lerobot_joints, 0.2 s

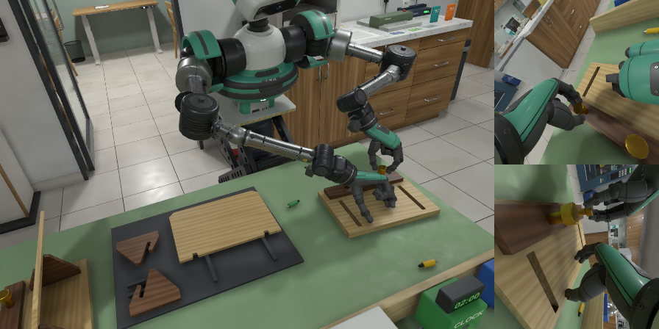R joints 92 24 -103 78 105 -21 -70, 619 57 35, 56 15 -81, -17 98 6, 66, tips 13 7 124, 23 89 125, 7 89 125, -10 41 65, -21 39 59. L joints 84 42 -85 113 42 -104 111, 513 159 76, 1 0 -100, -70 -71 -1, 22, tips 14 -28 125, 24 -66 125, 7 -65 126, -10 -40 66, -21 -39 59. Torso joints 193. Base. Camera 1115 -506 665, -77 31 -55, 42 90 -8
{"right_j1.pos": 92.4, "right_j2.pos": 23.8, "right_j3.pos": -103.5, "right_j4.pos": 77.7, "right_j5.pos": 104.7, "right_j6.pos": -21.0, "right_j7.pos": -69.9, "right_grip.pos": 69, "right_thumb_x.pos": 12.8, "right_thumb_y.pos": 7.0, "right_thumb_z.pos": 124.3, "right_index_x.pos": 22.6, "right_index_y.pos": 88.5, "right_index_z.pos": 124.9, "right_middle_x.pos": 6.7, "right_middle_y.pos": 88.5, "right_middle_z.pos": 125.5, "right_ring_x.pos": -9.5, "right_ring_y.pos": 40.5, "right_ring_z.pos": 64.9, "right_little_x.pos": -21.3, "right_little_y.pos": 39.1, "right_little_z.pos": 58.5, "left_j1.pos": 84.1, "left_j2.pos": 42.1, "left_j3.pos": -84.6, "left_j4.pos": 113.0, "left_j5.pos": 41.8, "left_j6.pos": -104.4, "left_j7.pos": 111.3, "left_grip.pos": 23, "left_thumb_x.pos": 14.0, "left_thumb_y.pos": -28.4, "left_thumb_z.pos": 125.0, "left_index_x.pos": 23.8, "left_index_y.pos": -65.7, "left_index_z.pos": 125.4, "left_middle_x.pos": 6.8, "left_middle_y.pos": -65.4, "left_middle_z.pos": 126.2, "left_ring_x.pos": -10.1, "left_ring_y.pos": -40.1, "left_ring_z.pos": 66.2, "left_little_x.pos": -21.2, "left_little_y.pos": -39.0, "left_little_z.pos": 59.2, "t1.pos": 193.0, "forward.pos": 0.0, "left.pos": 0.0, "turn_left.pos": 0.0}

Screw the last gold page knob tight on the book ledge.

{"right_j1.pos": 92.1, "right_j2.pos": 23.5, "right_j3.pos": -103.6, "right_j4.pos": 77.1, "right_j5.pos": 104.7, "right_j6.pos": -21.2, "right_j7.pos": -70.1, "right_grip.pos": 71, "right_thumb_x.pos": 15.0, "right_thumb_y.pos": 6.4, "right_thumb_z.pos": 125.0, "right_index_x.pos": 24.1, "right_index_y.pos": 88.9, "right_index_z.pos": 125.1, "right_middle_x.pos": 6.6, "right_middle_y.pos": 88.4, "right_middle_z.pos": 125.5, "right_ring_x.pos": -9.5, "right_ring_y.pos": 40.5, "right_ring_z.pos": 65.0, "right_little_x.pos": -21.1, "right_little_y.pos": 39.1, "right_little_z.pos": 58.6, "left_j1.pos": 84.0, "left_j2.pos": 42.4, "left_j3.pos": -84.6, "left_j4.pos": 113.0, "left_j5.pos": 41.8, "left_j6.pos": -103.8, "left_j7.pos": 109.6, "left_grip.pos": 5, "left_thumb_x.pos": 16.0, "left_thumb_y.pos": -42.4, "left_thumb_z.pos": 121.0, "left_index_x.pos": 22.8, "left_index_y.pos": -60.6, "left_index_z.pos": 124.4, "left_middle_x.pos": 5.8, "left_middle_y.pos": -58.4, "left_middle_z.pos": 123.2, "left_ring_x.pos": -10.1, "left_ring_y.pos": -40.1, "left_ring_z.pos": 63.2, "left_little_x.pos": -21.2, "left_little_y.pos": -39.0, "left_little_z.pos": 57.1, "t1.pos": 192.6, "forward.pos": 0.1, "left.pos": -0.1, "turn_left.pos": 0.0}
